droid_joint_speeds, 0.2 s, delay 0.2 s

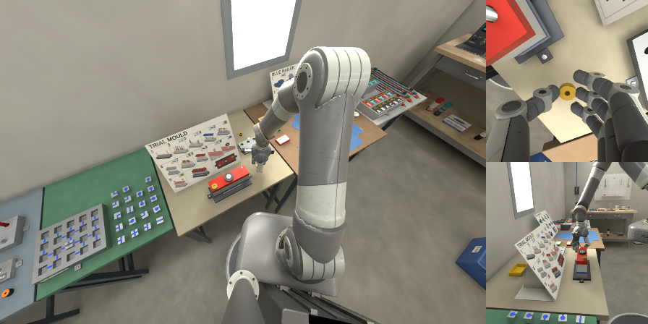R joints -13 36 9 120 -20 29 17, 483 158 62, -1 0 -100, 99 12 -1, 24, tips 0 -24 176, 30 18 177, 0 23 179, -30 18 177. Torso joints 866. Base. Camera 8 169 860, 51 9 -85, 17 -99 0

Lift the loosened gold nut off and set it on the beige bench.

[-0.03, 0.12, -0.03, -0.04, 0.01, -0.10, 0.04, 0.94, 0.000, 0.000, 0.000, 0.000, 0.000, 0.000, 0.000, 0.000, 0.000, 0.000, 0.000, 0.000, 0.000, 0.000, 0.000, 0.00]
